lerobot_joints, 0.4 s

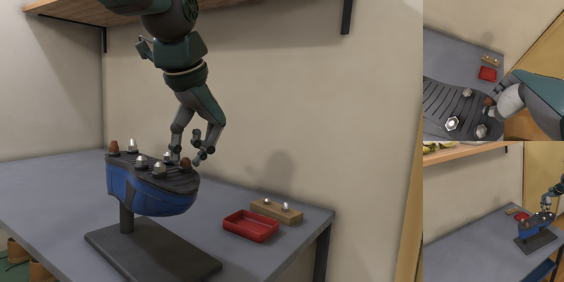R joints -27 8 97 47 32, 515 265 209, -22 25 -94, 98 2 -22, 14, tips 14 26 125, 15 67 125, 7 43 69. Torso joints 468. Base. Camera 291 -186 328, 51 84 -17, 86 -51 4
{"j1.pos": -26.8, "j2.pos": 7.8, "j3.pos": 97.2, "j4.pos": 47.4, "j5.pos": 32.2, "grip.pos": 14, "thumb_x.pos": 14.3, "thumb_y.pos": 26.1, "thumb_z.pos": 124.5, "index_x.pos": 15.4, "index_y.pos": 66.9, "index_z.pos": 125.5, "middle_x.pos": 6.6, "middle_y.pos": 43.1, "middle_z.pos": 68.8, "t1.pos": 467.7, "forward.pos": 0.0, "left.pos": 0.0, "turn_left.pos": 0.0}

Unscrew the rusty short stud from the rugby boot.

{"j1.pos": -25.7, "j2.pos": 11.6, "j3.pos": 90.7, "j4.pos": 63.6, "j5.pos": 75.8, "grip.pos": 15, "thumb_x.pos": 15.2, "thumb_y.pos": 26.6, "thumb_z.pos": 124.3, "index_x.pos": 15.4, "index_y.pos": 66.2, "index_z.pos": 125.3, "middle_x.pos": 6.6, "middle_y.pos": 43.9, "middle_z.pos": 72.8, "t1.pos": 467.7, "forward.pos": 0.0, "left.pos": 0.0, "turn_left.pos": 0.0}
